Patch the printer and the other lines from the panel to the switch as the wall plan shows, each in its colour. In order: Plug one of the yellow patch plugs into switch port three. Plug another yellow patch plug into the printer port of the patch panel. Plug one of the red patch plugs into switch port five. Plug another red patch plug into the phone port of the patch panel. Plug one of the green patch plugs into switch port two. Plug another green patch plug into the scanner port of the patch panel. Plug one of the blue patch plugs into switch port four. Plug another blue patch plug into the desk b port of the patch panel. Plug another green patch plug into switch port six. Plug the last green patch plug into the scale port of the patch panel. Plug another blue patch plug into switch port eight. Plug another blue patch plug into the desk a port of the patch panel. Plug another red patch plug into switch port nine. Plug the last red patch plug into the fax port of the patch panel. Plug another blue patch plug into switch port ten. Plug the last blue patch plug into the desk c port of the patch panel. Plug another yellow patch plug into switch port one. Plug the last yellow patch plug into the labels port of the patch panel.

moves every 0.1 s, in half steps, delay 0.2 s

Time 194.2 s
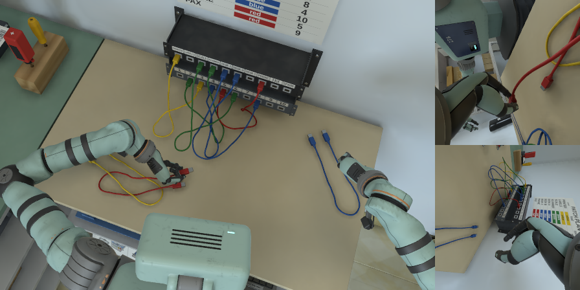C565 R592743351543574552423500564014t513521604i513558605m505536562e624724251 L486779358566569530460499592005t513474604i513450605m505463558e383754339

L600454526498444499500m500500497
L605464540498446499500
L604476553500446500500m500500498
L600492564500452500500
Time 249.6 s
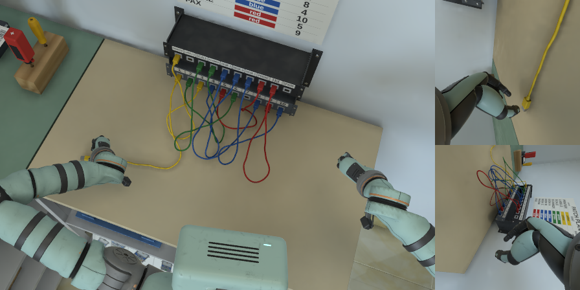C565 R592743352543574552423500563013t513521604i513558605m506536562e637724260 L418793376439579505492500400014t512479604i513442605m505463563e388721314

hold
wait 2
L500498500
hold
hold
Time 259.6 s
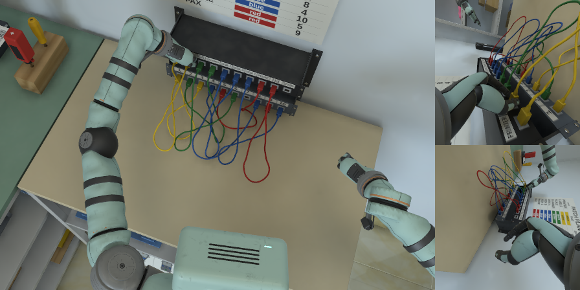C565 R592743351543574552423500563013t513521604i513558605m506536562e637724260 L487752431517587547407497538002t520470603i514449605m506462552e436737358

L494494482t501501500i500498500
L492480478t500504500i500495500
L492468475t497507500m500500502
L492464475t495506501i500497500m500501505
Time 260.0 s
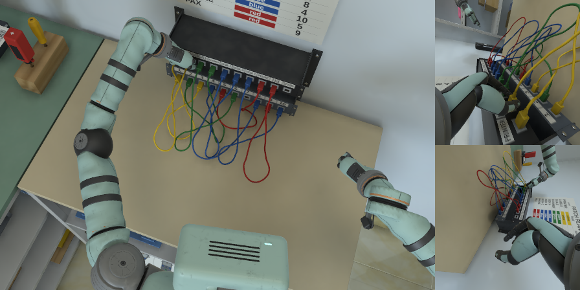C565 R592743352543574552423500563013t513521604i513558605m506536562e637724260 L486753429516587547407497537006t520472604i513446605m506462552e432738357

L493468476t494504501
L495480478504496495500m500501506
L495492472508490494500m500500505
L491496454512482492500m500500505e429510467
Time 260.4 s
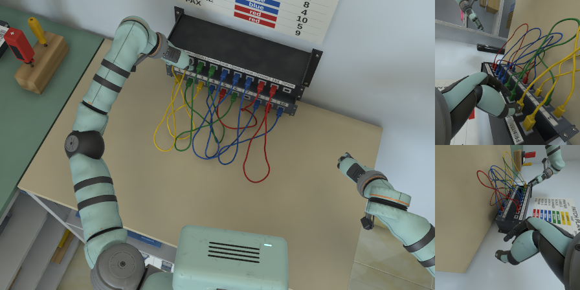C565 R592743351543574552423500563013t513521604i513558605m506536562e637724259 L485747425516586548407497537013t517478604i513442605m506463555e428736355

L490494430514476493500t499500500
L494492407512474495500
L500490396511474496500
L504492404508476496500
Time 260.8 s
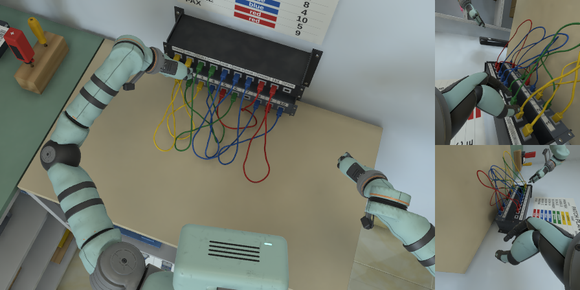C565 R592743352543574552423500563013t513521604i513558605m506536562e637724260 L483745415513581557403499524014t513479605i513442605m506463562e412737347

L504494420507478498500
L503496443506482499500
L502496466504488498500
L500496484501494498500
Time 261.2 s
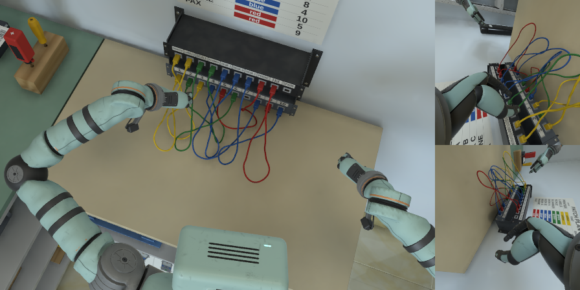C565 R592743351543574552423500563013t513521604i513558605m506536562e637724260 L483743395503576565400500505014t513479605i513442605m506463562e399730334

hold
hold
hold
Rt500496501i500503500 L480490499t500503500i500498500
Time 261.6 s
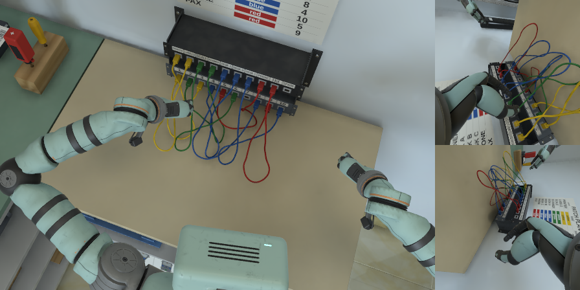C565 R592743351543574552423500563013t513521604i513558605m506536562e637724260 L483743390499574567400500499014t513479605i513442605m506463562e397728332

Rt500491501i500509500 L457484501t500508500i500492500
Rt500486500i500514500 L432478504t500513500i500487500
Rt500486500i500514500 L412472505t500514500i499486500
Ri500509500 L401468507
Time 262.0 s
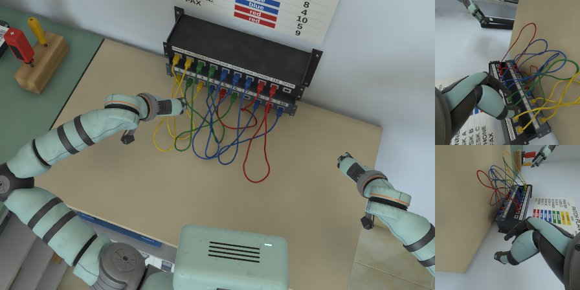C565 R592743352543574552423500563021t513516605i513563605m506536562e637724260 L477741391500574567400500499021t513483605i513438606m506463563e394726328

Rt500495500 L400468508
L403468508
L411470507
L432476504
